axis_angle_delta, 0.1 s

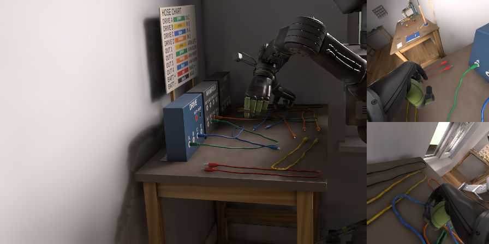R 341 -270 16, 8 -18 -98, -91 -42 1, 0, tips 19 37 106, 19 51 108, 7 45 63, -10 43 56, -22 42 51. L 399 282 137, 24 0 -97, 1 -100 0, 9, tips 18 -30 107, 18 -64 108, 7 -43 74, -10 -40 66, -21 -39 59. Base. Camera 142 1651 504, 32 -91 -26, -95 -31 -7

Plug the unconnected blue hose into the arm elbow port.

right position: -1.2 0.0 -0.5; rotation: -0.03 0.08 1.00 0.4; thumb: 0.1 1.5 -0.9; index: 0.3 -1.3 -0.9; middle: 0.0 0.0 0.0; ring: 0.0 0.0 0.0; little: 0.1 -0.1 0.1
left position: 0.0 0.0 0.0; rotation: -0.95 -0.31 0.10 0.1; gripper: 0.9; thumb: -0.1 0.1 -0.1; index: 0.0 0.0 0.0; middle: 0.0 -0.1 -0.1; ring: 0.0 0.0 0.0; little: 0.1 0.0 0.0
base: 0.0 0.0 0.0
